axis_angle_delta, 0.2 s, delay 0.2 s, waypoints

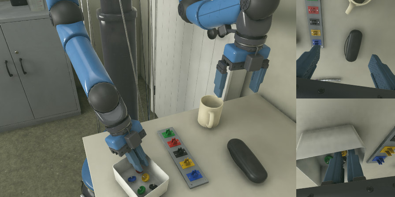R 546 -31 48, 31 34 -89, -54 83 13, 12. L 512 239 243, 0 0 -100, 0 100 0, 94. Camera 975 -109 602, -78 18 -60, 22 97 0

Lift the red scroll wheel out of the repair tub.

right position: -0.1 0.1 -1.2; rotation: -0.03 -0.91 -0.41 0.1
left position: 0.0 0.0 0.0
